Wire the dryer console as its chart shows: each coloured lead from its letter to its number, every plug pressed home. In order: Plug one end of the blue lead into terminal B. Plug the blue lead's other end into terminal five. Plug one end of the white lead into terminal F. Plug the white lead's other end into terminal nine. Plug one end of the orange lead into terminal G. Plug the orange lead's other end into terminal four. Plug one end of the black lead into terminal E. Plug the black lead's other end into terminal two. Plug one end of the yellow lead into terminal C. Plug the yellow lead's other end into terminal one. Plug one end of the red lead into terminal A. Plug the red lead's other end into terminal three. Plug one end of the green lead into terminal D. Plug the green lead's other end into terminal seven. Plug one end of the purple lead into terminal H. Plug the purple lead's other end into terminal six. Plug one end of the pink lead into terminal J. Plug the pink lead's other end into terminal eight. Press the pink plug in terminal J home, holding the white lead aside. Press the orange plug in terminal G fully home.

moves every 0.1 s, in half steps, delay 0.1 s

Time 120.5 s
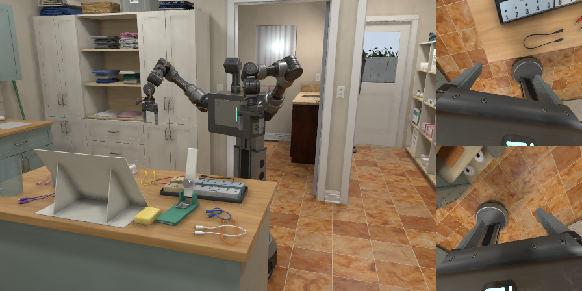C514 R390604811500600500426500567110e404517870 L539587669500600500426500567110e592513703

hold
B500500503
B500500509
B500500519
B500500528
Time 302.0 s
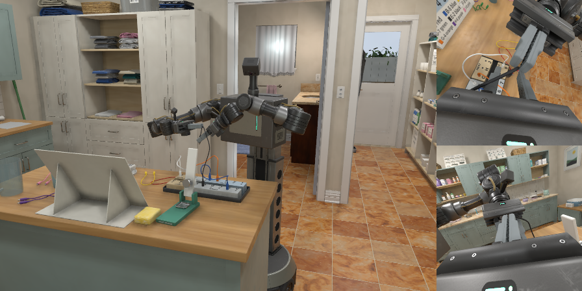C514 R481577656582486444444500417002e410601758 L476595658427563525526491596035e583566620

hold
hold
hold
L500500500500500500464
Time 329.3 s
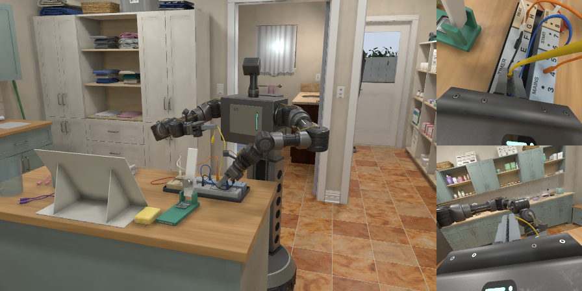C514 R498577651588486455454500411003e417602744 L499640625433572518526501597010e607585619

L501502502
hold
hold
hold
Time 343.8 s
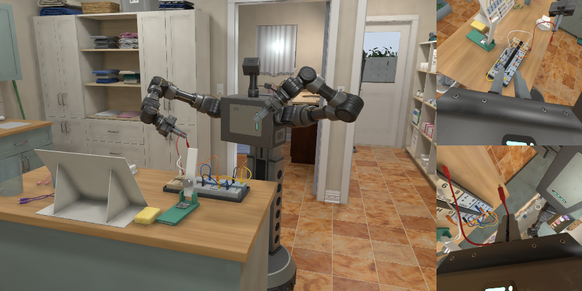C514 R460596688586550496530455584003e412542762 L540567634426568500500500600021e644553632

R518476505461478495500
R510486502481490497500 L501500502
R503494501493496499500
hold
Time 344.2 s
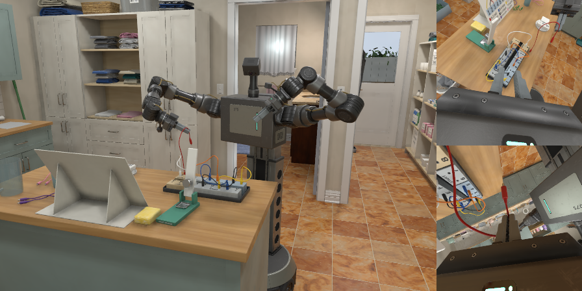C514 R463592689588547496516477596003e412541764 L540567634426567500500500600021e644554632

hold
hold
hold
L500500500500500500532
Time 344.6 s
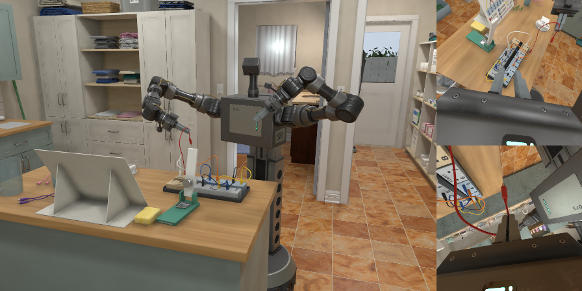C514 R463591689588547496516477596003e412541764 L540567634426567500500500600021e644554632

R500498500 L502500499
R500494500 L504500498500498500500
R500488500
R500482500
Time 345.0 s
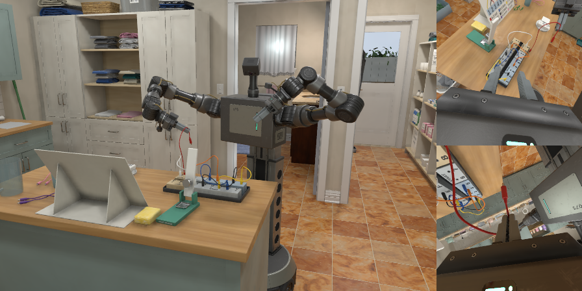C514 R463591689588547497516477596003e412541764 L540567633426567499499500600044e644554632

R500478500
R500472500
R500466500
R500458500
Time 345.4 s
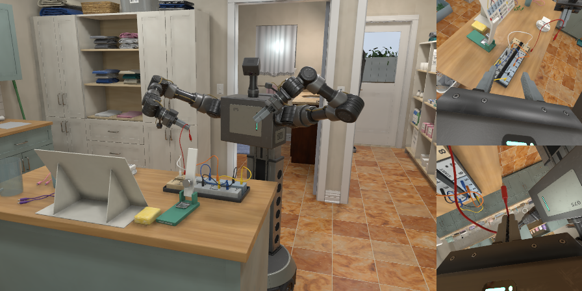C514 R463586688588547496516477596003e412540765 L540567633426567499499500600053e644554632

R502450499
R505440498
R510430493
R515422489500502500500
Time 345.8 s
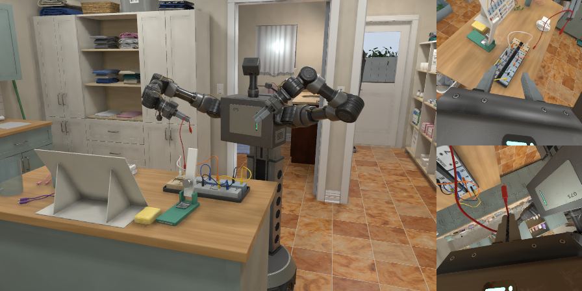C514 R463575688588547496516477596003e413537767 L540567633426567499499500600053e644554632

R521412484
R524406481499502498500
R532402477499504498500
R538400472500506500500
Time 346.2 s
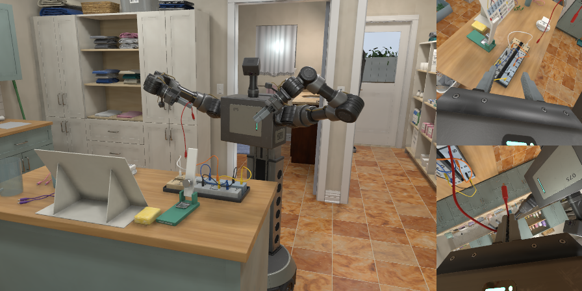C514 R468556684588547495518477596003e415533765 L541567633426567499499500600053e644554632

R549402463500506500500
R560410457499508498500
R569418448499510498500
R575428441500512500500
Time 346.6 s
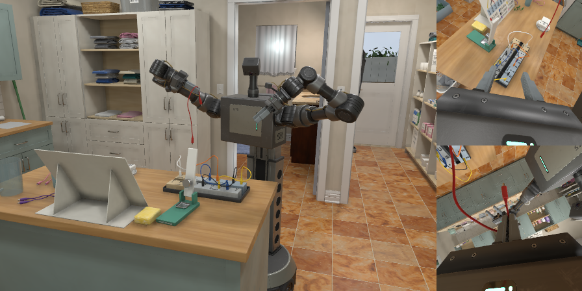C514 R479536677588547491522477595003e422527758 L540567634426567499499500600053e644554632

R581444436500512500500
R590456432499514498500
R595470428499514498500
R596482425499516498500
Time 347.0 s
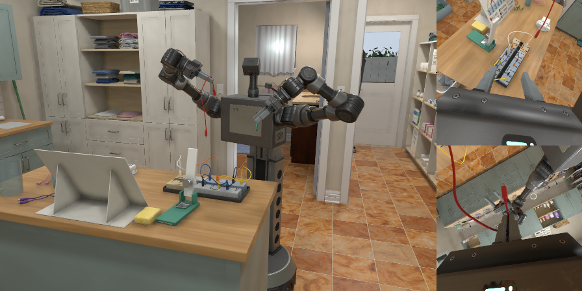C514 R496525663587547483531477592003e433521747 L540567633426567499499500600053e644554632

R592492427498514501500
R583498435498514501500
R574502444500512500500
R562502451499510498500
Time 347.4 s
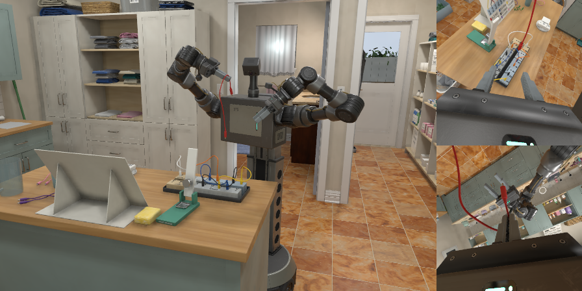C514 R515523649584547475539477589003e446518735 L541567633426567499499500600053e644554632

R549500461497508499500
R537500471
R526500480500504500500
R517500488
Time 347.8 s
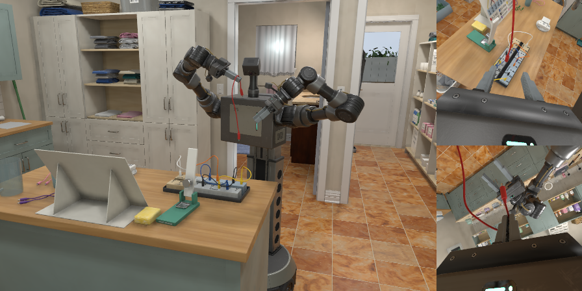C514 R525523641583547471543477587003e455518729 L541567633426567499499500600053e644554632

R507500495
hold
R498500501
hold
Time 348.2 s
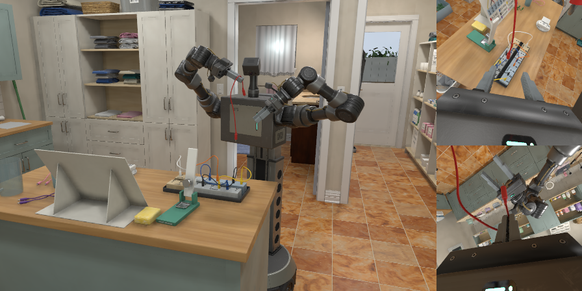C514 R527524640583547471544477587003e457518727 L541567633426567499499500600053e644554632

hold
hold
hold
hold
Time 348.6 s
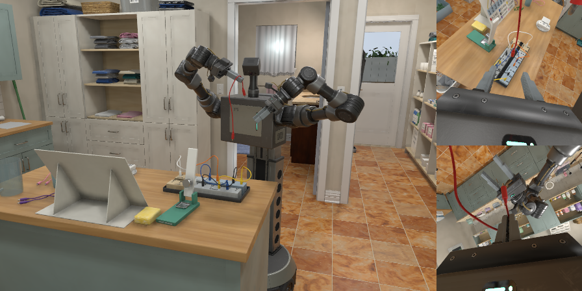C514 R527524640583547471544477587003e457518727 L541567633426567499499500600053e644554632

hold
hold
hold
hold
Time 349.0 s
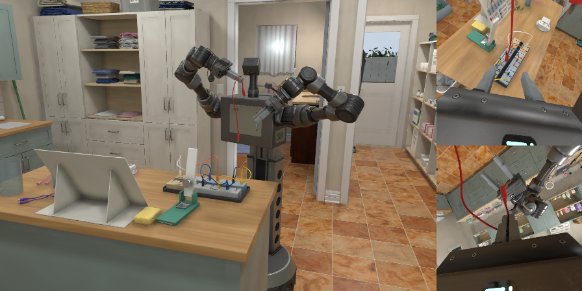C514 R527524640583547471544477587003e457518727 L541567633426567499499500600053e644554632

hold
hold
hold
hold
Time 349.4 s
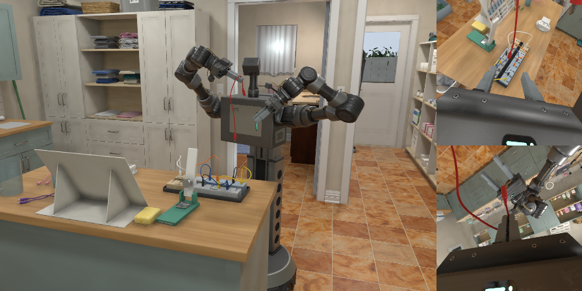C514 R527524640583547471544477587003e457518727 L541567633426567499499500600053e644554632

hold
L494508501499500498500
L482518499500500496500
L463538496501500493500
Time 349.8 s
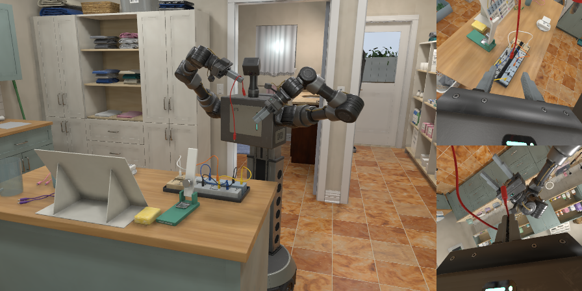C514 R527524640583547471544477587003e457518727 L540569633426568499499500600053e644554632

L447554495502500490500
L438562492502502488500e437496475
L438558492502500488500
L442546497501500493500
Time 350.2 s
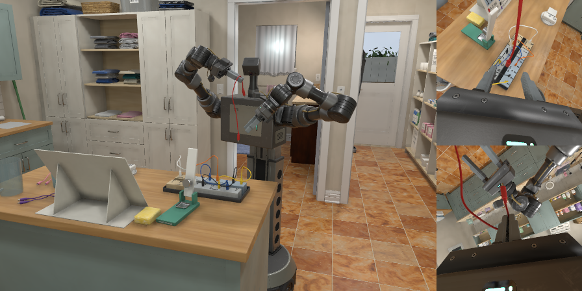C514 R527524640583547471544477587003e457518727 L529580632432573501500499600053e634553628

L451532502
L466520502
L483510501
L494502501
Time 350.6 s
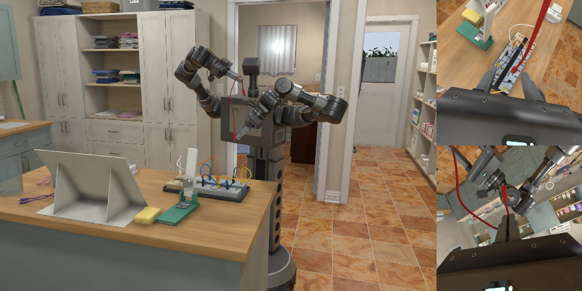C514 R526524640583547471544477587003e457518727 L520586632433574501500498600053e624554624

hold
hold
hold
hold
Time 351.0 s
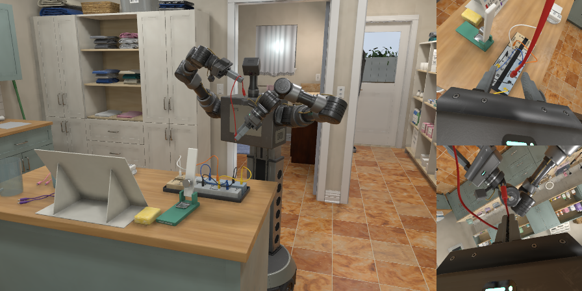C514 R527524640583547471544477587003e457518727 L519586632433574501499498600053e623554624

hold
hold
hold
hold
